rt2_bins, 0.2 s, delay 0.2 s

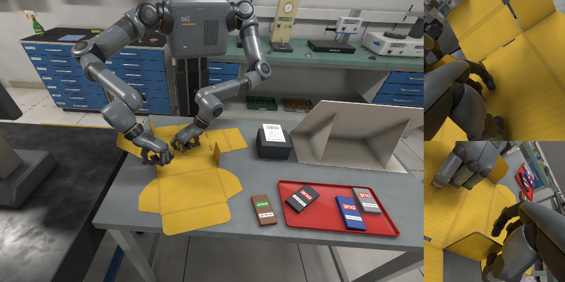R 595 -283 50, 25 -8 -96, 32 95 1, 16, tips 17 23 108, 26 66 109, 6 44 75, -13 40 66. L 489 -162 2, 0 -1 -100, -12 99 -1, 28, tips 17 -16 108, 27 -77 109, 6 -44 75, -13 -41 67. Base. Camera 1089 -255 584, -71 24 -66, 30 95 3

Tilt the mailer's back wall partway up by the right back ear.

0 128 128 128 128 128 128 236 128 131 128 128 126 128 128 128 128 128 128 128 128 128 128 128 128 128 166 128 128 128 128 128 128 128 128 128 128 128 128 128 128 128
